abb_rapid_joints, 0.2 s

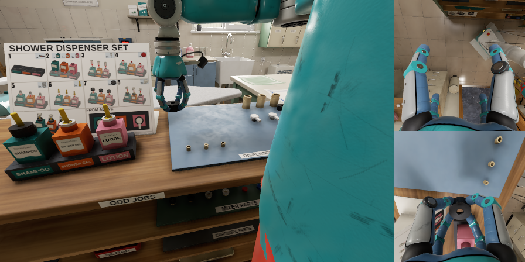R joints 42 77 -45 112 82 -87 -52, 400 -391 119, 1 0 -100, -7 100 0, 34, tips 0 -23 123, 25 0 123, 0 24 123, -23 0 122. L joints 80 67 -51 103 -78 108 -34, 436 285 323, 0 0 -100, 0 -100 0, 126, tips 0 73 123, 73 0 123, 0 -73 123, -73 0 123. Torso joints 543. Base. Head -58 31. Camera 124 -76 280, 45 -73 -52, -85 -53 0
T_ROB_R: MoveAbsJ [42.1,77.0,-45.2,112.3,82.1,-87.0,-51.5], vmax, fine, tool0;
T_ROB_R: g_MoveTo 33.7;
T_ROB_R: Set_thumb [0.0,-23.0,122.8];
T_ROB_R: Set_index [24.9,0.0,122.6];
T_ROB_R: Set_middle [0.0,24.1,122.8];
T_ROB_R: Set_ring [-22.6,0.0,122.4];
T_ROB_L: MoveAbsJ [80.2,66.8,-51.0,103.3,-78.3,107.9,-33.5], vmax, fine, tool0;
T_ROB_L: g_MoveTo 126.1;
T_ROB_L: Set_thumb [0.0,72.7,123.1];
T_ROB_L: Set_index [72.8,0.0,123.1];
T_ROB_L: Set_middle [0.0,-72.8,123.1];
T_ROB_L: Set_ring [-72.8,0.0,123.1];
Set_torso [542.8];
Set_base [0.0,0.0,0.0];
Set_head [-58.0,31.0];

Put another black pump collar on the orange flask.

T_ROB_R: MoveAbsJ [49.8,70.5,-47.0,110.0,82.5,-92.4,-69.7], vmax, fine, tool0;
T_ROB_R: g_MoveTo 19.0;
T_ROB_R: Set_thumb [0.0,-13.5,119.1];
T_ROB_R: Set_index [10.6,0.0,116.8];
T_ROB_R: Set_middle [0.0,9.6,117.3];
T_ROB_R: Set_ring [-10.2,0.0,117.3];
